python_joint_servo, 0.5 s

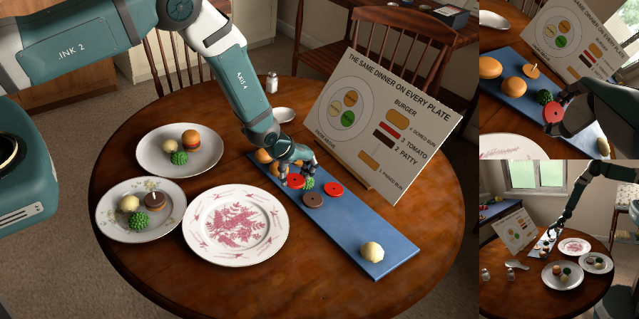R joints 7 69 87 -14 0, 679 -63 81, 1 0 -100, 99 -12 1, 46, tips 16 15 124, 24 76 126, 6 77 125. Torso joints 778. Base. Camera 115 -616 817, 43 62 -65, 82 -57 0
arm.servo_j([0.125, 1.205, 1.525, -0.244, -0.003])
arm.gripper.move(0.046)
arm.move_thumb(0.016, 0.015, 0.124)
arm.move_index(0.024, 0.076, 0.126)
arm.move_middle(0.006, 0.077, 0.125)
torso.move(0.778)
base.move(0.000, 0.000, 0.000)

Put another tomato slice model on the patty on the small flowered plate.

arm.servo_j([0.021, 1.077, 1.947, -0.527, 0.001])
arm.gripper.move(0.031)
arm.move_thumb(0.016, 0.031, 0.122)
arm.move_index(0.023, 0.069, 0.125)
arm.move_middle(0.006, 0.070, 0.124)
